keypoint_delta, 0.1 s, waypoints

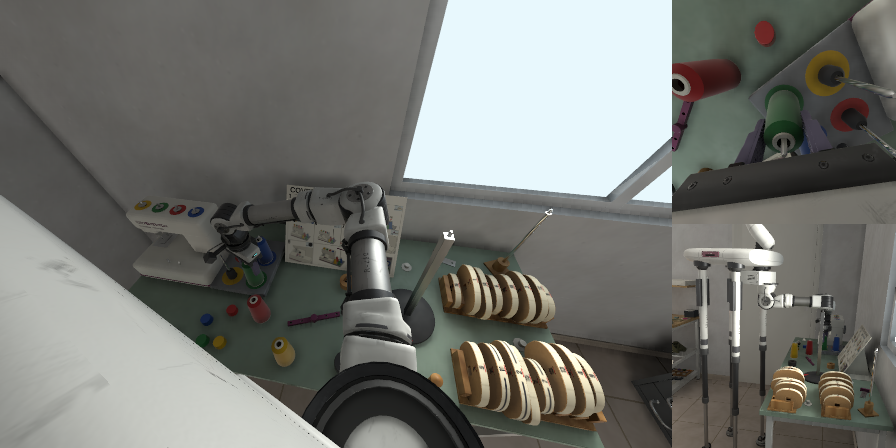R -283 632 415, -1 100 -1, -84 0 54, 46. Base. Head 29 46. Camera 1479, 0 72 70, 100 0 0

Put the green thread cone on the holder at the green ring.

R499501500512500491489501507 B500501500
